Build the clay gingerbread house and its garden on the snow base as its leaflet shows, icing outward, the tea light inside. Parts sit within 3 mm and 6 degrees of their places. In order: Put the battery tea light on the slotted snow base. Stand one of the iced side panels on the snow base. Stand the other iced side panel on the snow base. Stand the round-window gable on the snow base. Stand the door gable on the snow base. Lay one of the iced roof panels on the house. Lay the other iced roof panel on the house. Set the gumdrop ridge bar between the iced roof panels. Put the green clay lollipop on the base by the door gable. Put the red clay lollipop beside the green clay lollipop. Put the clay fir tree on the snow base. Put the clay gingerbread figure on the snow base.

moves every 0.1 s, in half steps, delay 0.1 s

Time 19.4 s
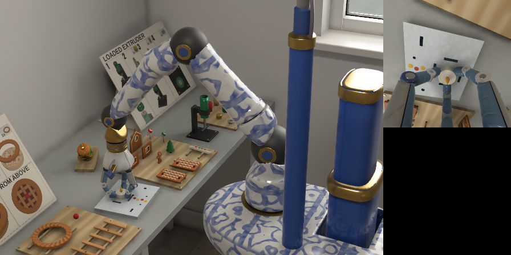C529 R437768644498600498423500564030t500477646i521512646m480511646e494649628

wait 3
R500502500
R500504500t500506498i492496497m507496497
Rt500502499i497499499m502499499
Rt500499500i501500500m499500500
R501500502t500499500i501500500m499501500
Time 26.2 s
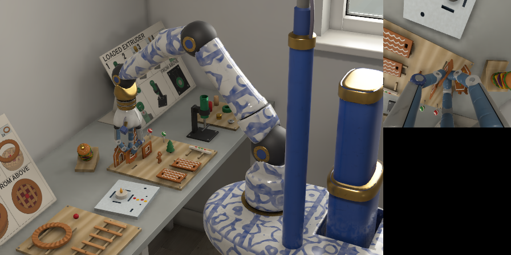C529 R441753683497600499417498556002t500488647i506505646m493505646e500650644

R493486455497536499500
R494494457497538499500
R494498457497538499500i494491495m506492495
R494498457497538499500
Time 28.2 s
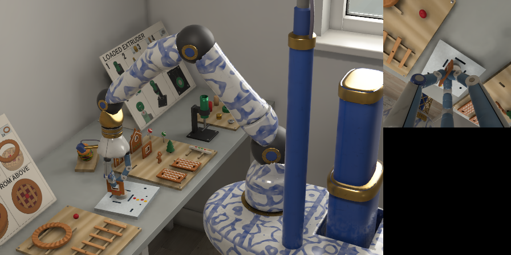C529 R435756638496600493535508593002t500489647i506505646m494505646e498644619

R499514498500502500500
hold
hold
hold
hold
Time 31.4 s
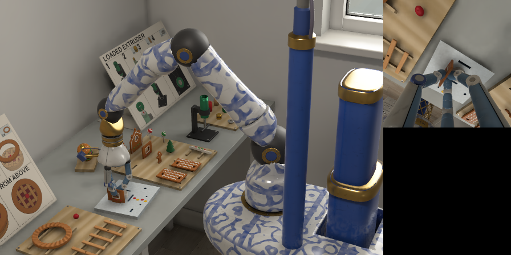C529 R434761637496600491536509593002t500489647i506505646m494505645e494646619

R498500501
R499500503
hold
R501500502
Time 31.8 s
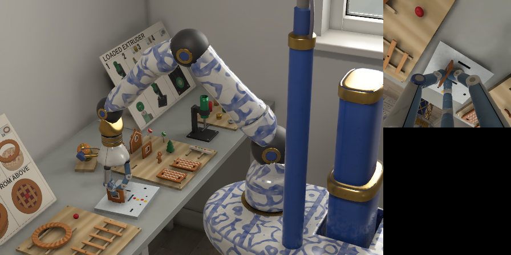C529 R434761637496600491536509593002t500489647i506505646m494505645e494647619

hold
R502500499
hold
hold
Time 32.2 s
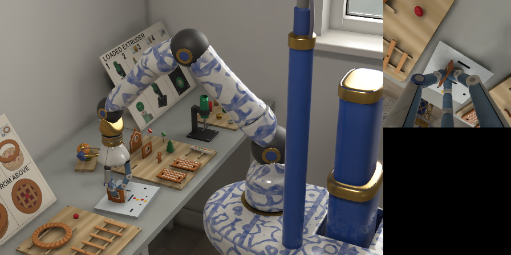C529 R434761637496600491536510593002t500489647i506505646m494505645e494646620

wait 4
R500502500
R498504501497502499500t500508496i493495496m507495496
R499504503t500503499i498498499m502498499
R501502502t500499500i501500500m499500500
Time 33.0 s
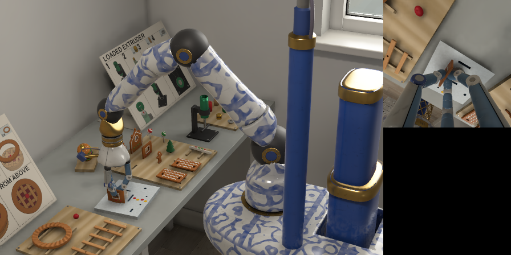C529 R434762637496599491537510593002t500489647i506505646m494505645e494647620

Rt500499500i501500500m499500500
Rt500498500i502501500m498501500
Rt500498500m498501500
Rt500495500i506503500m495503500
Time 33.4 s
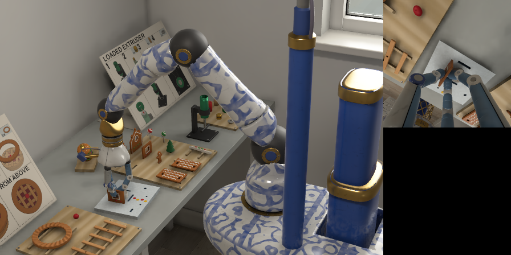C529 R434762637496599490537510592007t500486648i508506646m492506646e494647620

Rt500496499m494502500
Rt500498499i505502500
Rt500500499
Rt500501500m498500501
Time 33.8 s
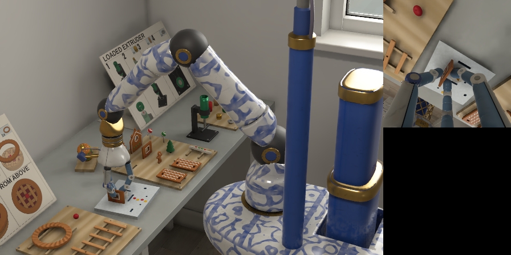C529 R434762637496599490537510592017t500482647i514509646m486508646e494647620

R500498500
R501490502
R500478504t500499500i502500500m499501500
R505470518500492500500
R509470532503482501500
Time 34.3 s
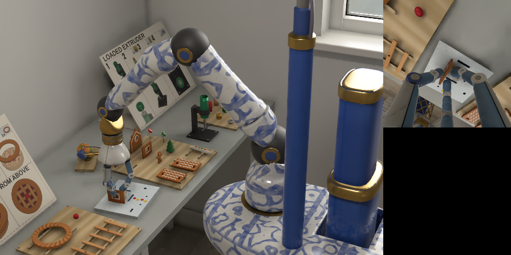C529 R434760638496599490537511592018t500483647i514509646m485508647e495646620

R513478546503472501500
R514490552503466501500
R515498557503464501500
R515498557504462502500
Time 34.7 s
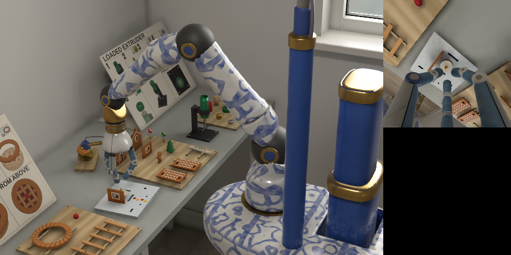C529 R437755647497600492519509598020t500482647i516509646m484509646e498645624

R516498559504462502500
R516498559503464501500
R515498557503464501500
R513496558503464501500
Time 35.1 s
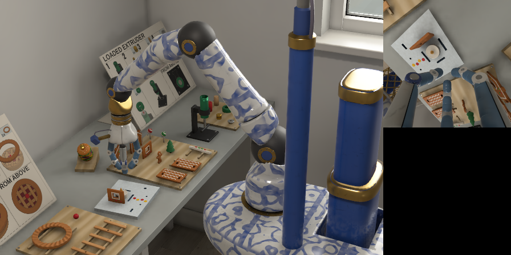C529 R440755659498600493491506599020t500482647i516509646m484509647e499645630

R515496557503464501500
R516498559503462501500
R516498559503462501500
R515498557503464501500
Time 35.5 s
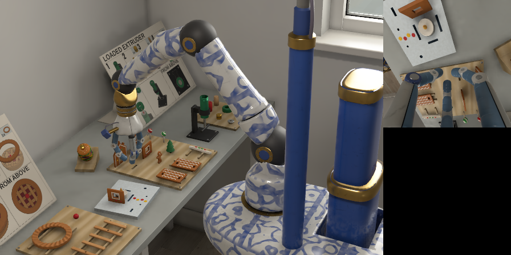C529 R443754672498600495463504593020t500482647i516509646m484509647e500647637

R515498557504464500500
R515498557504464500500
R515498557503464501500
R515498557503462501500
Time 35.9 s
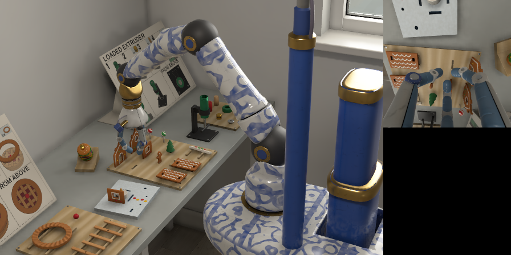C529 R446754685499600497440502580020t500482647i516509646m484509647e501649643

R515498557502462499500
R514498555502464499500
R514500552504468500500
R511504543503474501500
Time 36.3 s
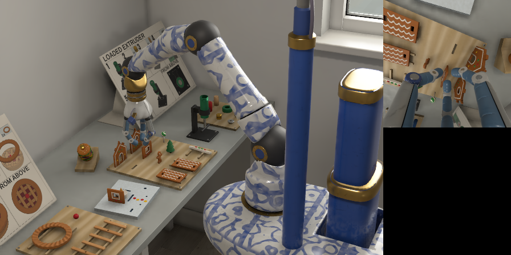C529 R449753696499600498422501562020t500482647i516509646m484509647e503652650

R507510526502484499500
R503516512502492499500
R500512504
hold
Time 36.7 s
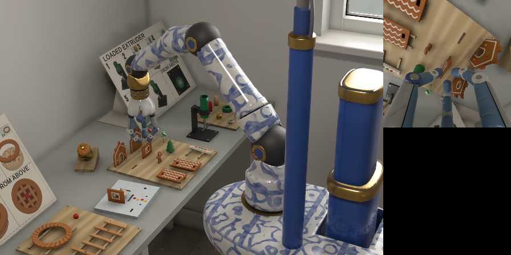C529 R451755704500600500412500548020t500482647i516509646m484509647e503655654

R500500500500500500500
hold
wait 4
R503506501499500503500
R503514501
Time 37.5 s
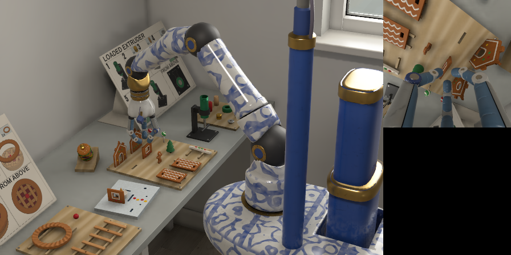C529 R451756704500600500412500548020t500482647i516509646m484509647e503655654

R501520502499500503500
R498522501
R500520500501500502500
R500514500
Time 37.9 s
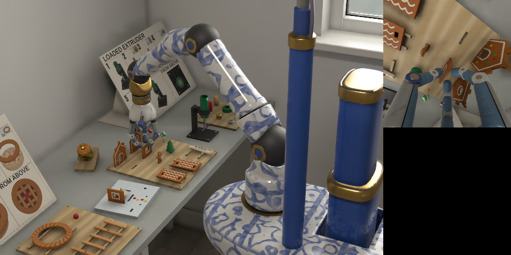C529 R451761704498600500412498548020t500482647i516509646m484509647e503656656

R500508500
hold
hold
Rt500503500i498499500m502499500
Rt500505500i496498500m504497500
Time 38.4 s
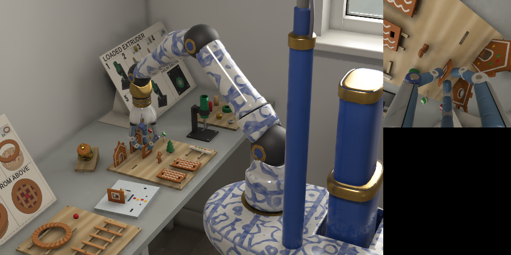C529 R451762704498600500412498548020t500482647i516509646m484509647e502657656

Rt500505500
Rt500505500i496498500m504497500
Rt500505500i496498500m504498500
Rt500501500i496498500m505497500
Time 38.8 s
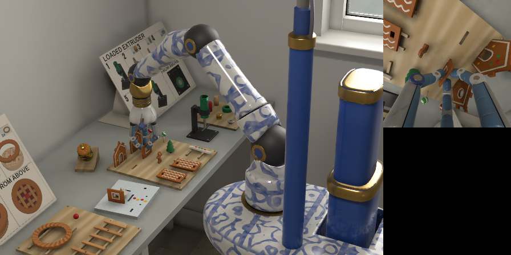C529 R451762704498600500412498548011t500487647i512507646m488507647e502657656

Ri496497500m500500499
Rt500499499i495496499m499500499
Ri495496499
Rt500503499i498498499m501499500
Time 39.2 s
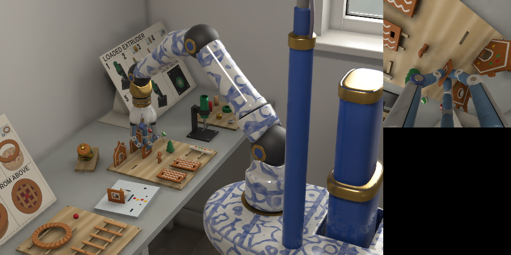C529 R451762704498600500412498548008t500487647i508506647m490507646e502657656

Rt500507497i496497497m506496497
Rt500510496i493495495m510494495
Rt500511495i491493493m510494494
Ri492492494m507494495
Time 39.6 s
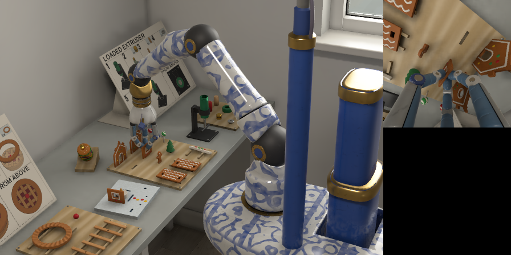C529 R451762704498600500412498548003t500488647i506505646m492505645e502657656

hold
Rt500509495m506494496
hold
R500498500
R500488500
R501478497500498500500
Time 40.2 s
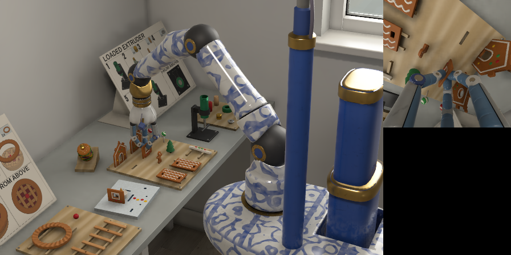C529 R451762704498600500412498548002t500489646i506505646m493505645e502657656

R498474489500490500500
R496476479500480500500t500509496i493491495
R492484469500472500500
R491492463502466499500
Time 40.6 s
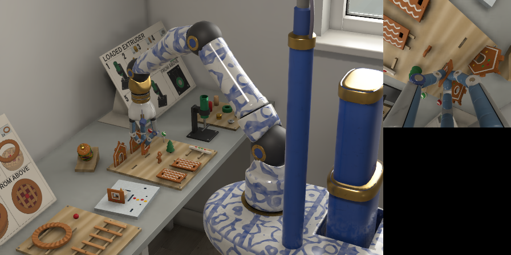C529 R451757701497600500408497538002t500488647i506505646m493505645e504654654

R491498460501464497500
R490498459499464498500i494491494m505494496
R491500460499464498500
R491500460502464499500
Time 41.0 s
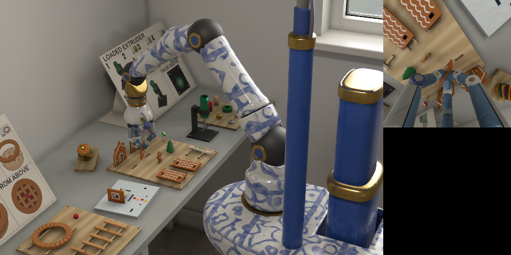C529 R449756692498600501401498513002t500488647i506504646m493504645e505651651

R491498460502464499500
R492498458499462498500
R491498460499464498500i494492495m504494497
R490498462502464499500
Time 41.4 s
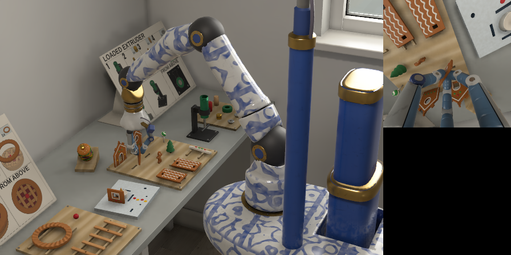C529 R447756684499600501401499485002t500488647i506504645m493504645e505649648

R491498460502464499500
R491500460499464498500t500511494
R491500460499464498500
R491498460501464497500
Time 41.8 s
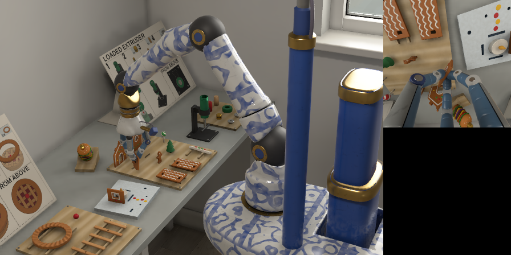C529 R445756675499600502409500459002t500488647i506504645m493504645e506647645

R490498459501464497500
R490498459501464497500
R491498460499464498500i495491496m503494498
R491498460499464498500
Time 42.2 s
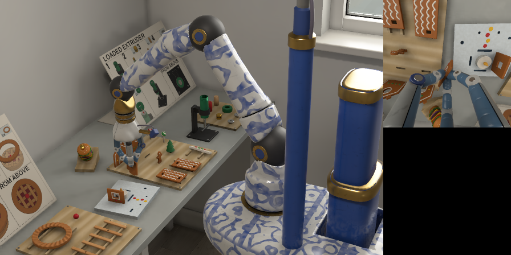C529 R443756667500600503421502438002t500488647i506504645m493504645e505646643

R491500460501464497500
R491500460501464497500
R491498460499464498500
R492498462499464498500
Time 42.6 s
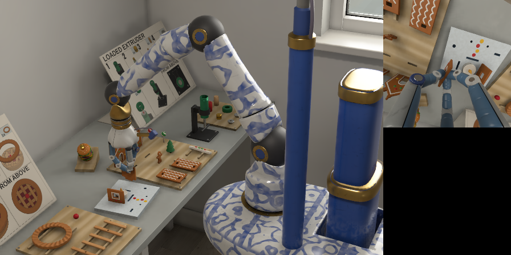C529 R441756657501600504444503417002t500488647i506504646m493504645e505646641

R493502467501468497500
R494506473502476499500
R495514482500486500500
R497518492500492500500
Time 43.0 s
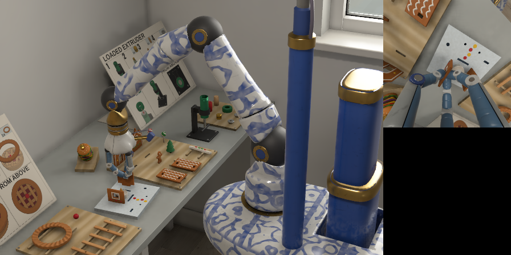C529 R440756651501600504462504407002t500488647i506504646m493504645e504645639

R499514498
hold
hold
Ri495492495m502494497
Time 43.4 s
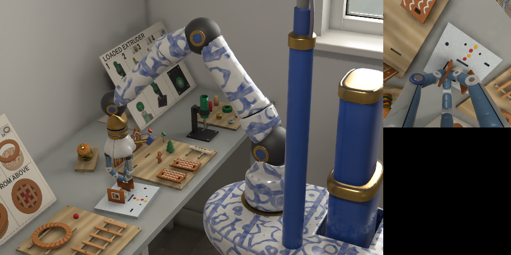C529 R440759650501600504465504407002t500488647i506504646m493504645e503646640

hold
hold
hold
hold
R500502500503502501500
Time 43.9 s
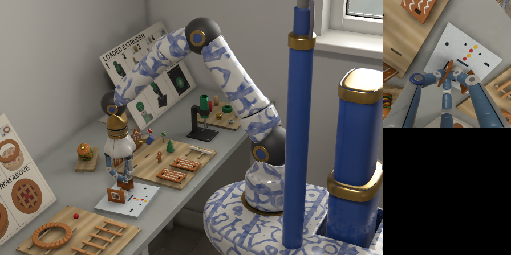C529 R440759650501600504464504407002t500488647i506504646m492504645e503646640

R502504499507504503500
R502504499
R501504502503502501500
R501504502
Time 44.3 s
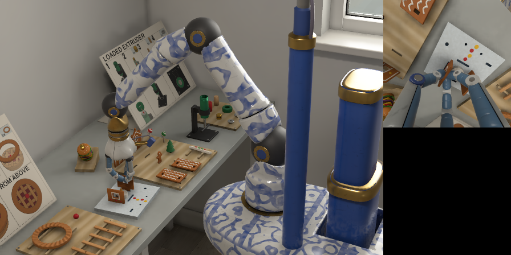C529 R440760650500600507463507407002t500488647i506504646m492504645e502646638

R500504500
R500504500
R500506500
Rt501512494i496492496m502494498
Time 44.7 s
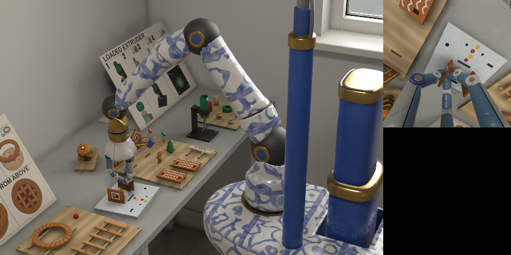C529 R440761650500600508462507408002t500488647i506504646m492504645e502646638

hold
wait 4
R500502500
R500504500502500499500t500509495i497494497m501495498
R500504500t500503498i499498499m500498499
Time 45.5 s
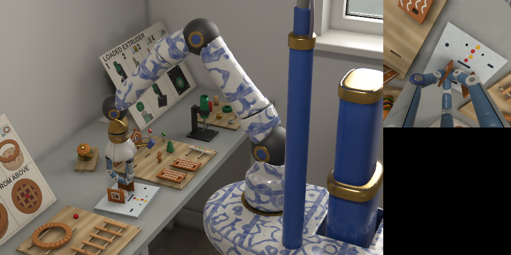C529 R440761650500600508462507408002t500488647i506504646m492504645e502647638

R500502500t500499500i501500500m499500500
Rt500499500i501501500m499501500
R500500500t500499500i502501500m498501500
Rt500498500i503501500m497501500
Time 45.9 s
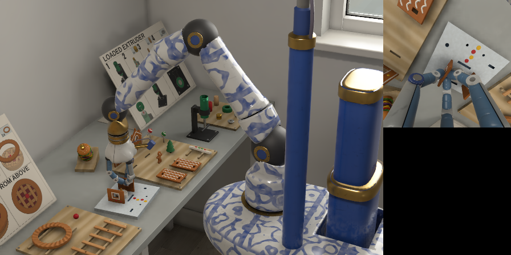C529 R440762650500600508462508408006t500485647i507505646m491505645e501647638

Rt500496499i504502500m496502500
hold
Rt500499500i505502501m497502501
hold
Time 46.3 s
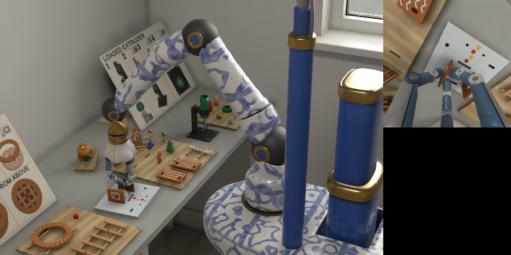C529 R440762650500600508462508408014t500482646i511506646m488507645e501647638

Rt500501500i503502500
R500498500i502501500m499501501
R500490500m499501501
R501480502500498500500
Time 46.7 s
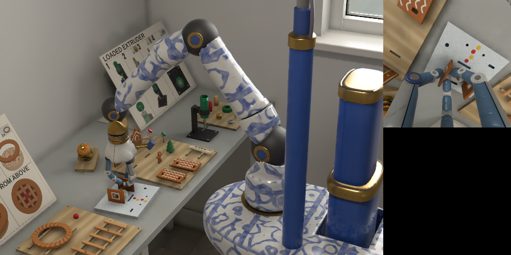C529 R440762650500600508462508408017t500483646i514508646m486508646e501647638

R501468516500496500500
R501462535499492498500t500499500i502501500m498501500
R502468563496488498500
R502478584494486499500
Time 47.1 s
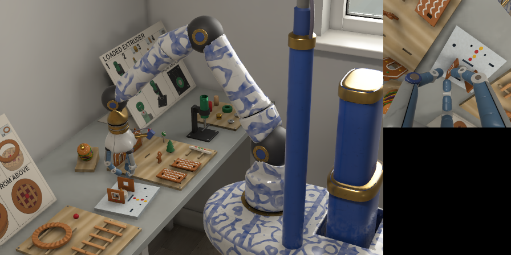C529 R440755656500600508467508406019t500482646i515509646m485509647e504645639

R502484596494484499500
R504486599497482499500
R504486599497482499500
R503484598497482499500
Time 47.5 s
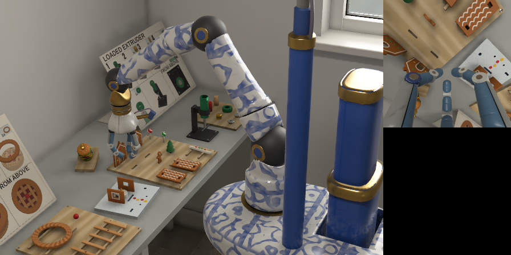C529 R440751676500600505479505402021t500482646i516509646m484509647e507648648

R503484598497482499500
R503484598497482499500
R503486598497484499500
R503486593497484499500
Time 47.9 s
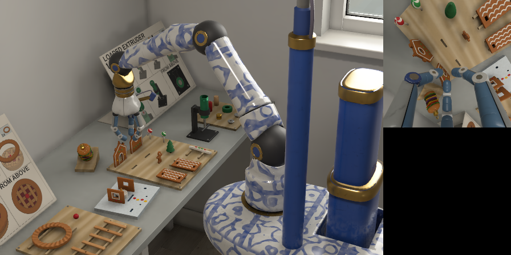C529 R441748695500600502490502400021t500482646i516509646m484509647e508655659

R502490582497486499500
R501496568498488501500
R501506542500492500500
R502514518500496500500
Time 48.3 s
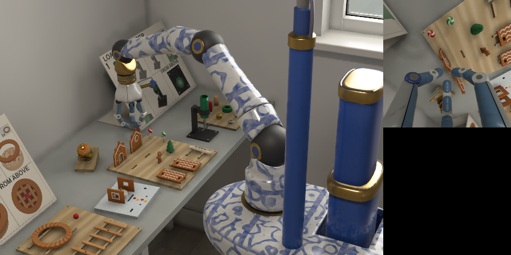C529 R441746714500600499502499400021t500482646i516509646m484509647e506665668

hold
R498504501
hold
R500500500
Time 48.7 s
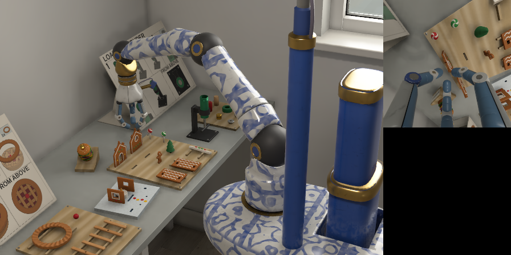C529 R441748715500600499503499400021t500482646i516509646m484509647e505668669

hold
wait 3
R502510499501502502500
R504522500
R504530500501502502500
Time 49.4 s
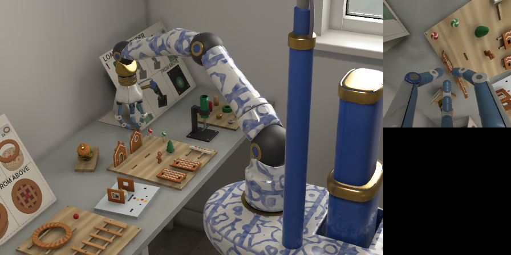C529 R441748715500600500502500400021t500482646i516509646m484509647e506667669

R502532499499502503500
R500528500
R500522500
R500512500
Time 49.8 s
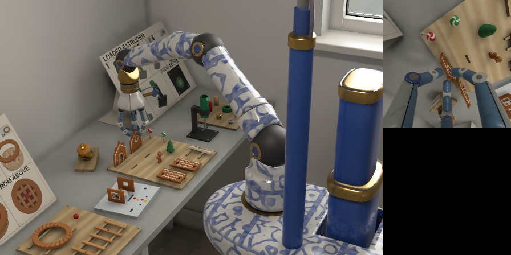C529 R442755715498600500501500400021t500482646i516509646m484509647e506669670

hold
hold
Rt500505500i496498500m504498500
hold
Rt500505500m505498500
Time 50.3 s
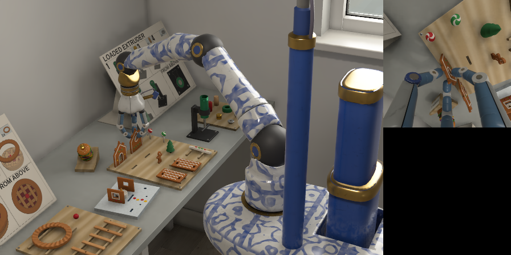C529 R442756715498600500501500400020t500482646i516509646m484509647e506669671

Rt500505500i496498500m505497500
Rt500504500i496498500m505497500
Rt500505500i496498500m505497500
Rt500505500i501500500m505497500
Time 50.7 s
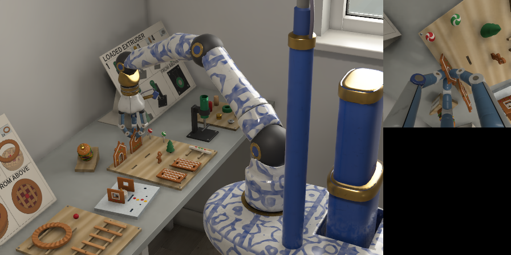C529 R442756715498600500501500400009t500489647i512507647m490506647e506669671

Rt500506499m501500499
Rt500502498i495497497m504498497
Rt500504497i490494496m508496495
Rt500507495i486492493m512493493
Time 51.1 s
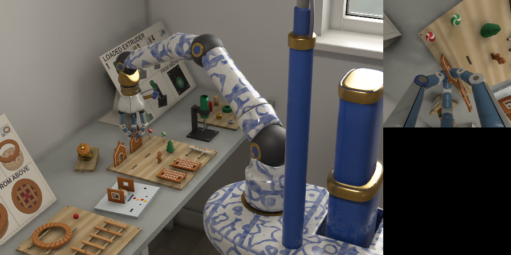C529 R442756715498600500501500400005t500493647i513508647m492505647e506669671

hold
Rt500508496m510495494
Rm510495494
hold
Rt500507496
hold
R500494500
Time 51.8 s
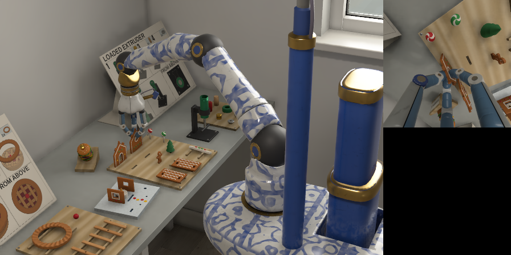C529 R442756715498600500501500400002t500493646i511506647m494503646e506669671

R500482500
R509466492500506500500
R522450479500512500500t500508496
R536440463501520502500
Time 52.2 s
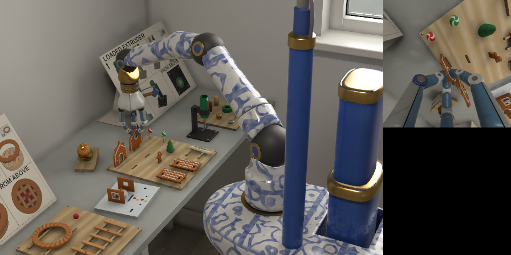C529 R442753715498600500499500400002t500493646i511506647m494503646e507667670

R544440450500530500500
R538450448500536500500
R523466454498538501500
R506482465498538501500i488493493
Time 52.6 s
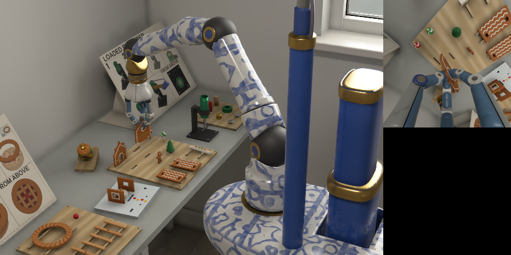C529 R450742707498600501483501401002t500493646i511506647m494503646e515652660

R496494472497538499500
R490498473498538501500
R489500471498538501500
R489498471498538501500
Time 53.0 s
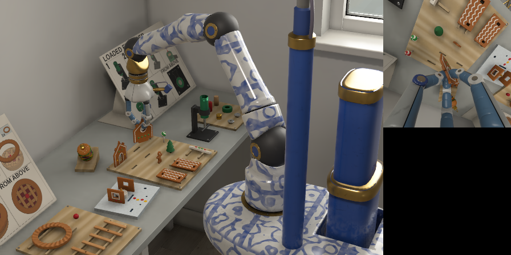C529 R450739698497600501453499412002t500493646i511506647m494503646e515648655

R488500474500538500500
R488500474500538500500
R488498474498536501500
R488498474499536503500
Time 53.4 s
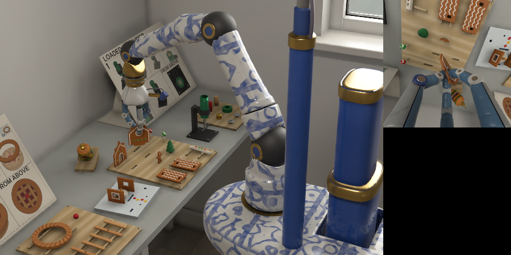C529 R448739692497600501430498429002t500493646i511506647m494503646e513646651

R488500474501538502500
R490500473498538501500
R490498473498538501500
R489498476499536503500
